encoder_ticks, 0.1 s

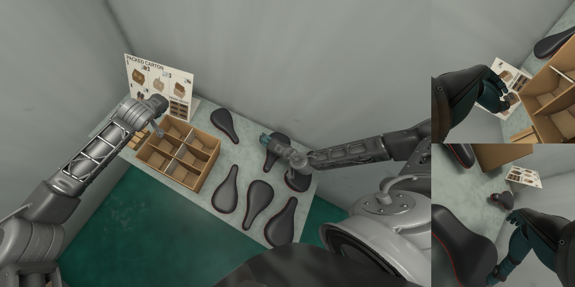R joints 18 85 -86 117 -41 -48 76, 320 -447 120, 31 -54 -78, 86 51 0, 96, tips 15 -26 115, 21 120 115, 4 120 117, -13 121 113. L joints 71 21 -84 83 45 -51 5, 646 -10 324, 36 22 -91, -53 85 -1, 19, tips 15 -30 124, 24 -64 126, 6 -64 126, -10 -40 66. Torso joints 457. Base. Head -30 68. Camera 208 -28 896, 32 -19 -93, -50 -86 0
2249,3012,1070,3381,1586,1498,2915,96,15,-26,115,21,120,115,4,120,117,-13,121,113,2861,2287,1094,2988,2556,1463,2107,19,15,-30,124,24,-64,126,6,-64,126,-10,-40,66,457,0,0,2048,1704,2821

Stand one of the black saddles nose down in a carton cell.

2250,3007,1071,3381,1591,1498,2910,96,16,-27,115,21,120,116,4,121,117,-13,121,113,2862,2289,1094,2987,2557,1464,2103,19,14,-30,124,24,-64,126,6,-64,126,-10,-40,65,457,-31,-17,2050,1702,2821
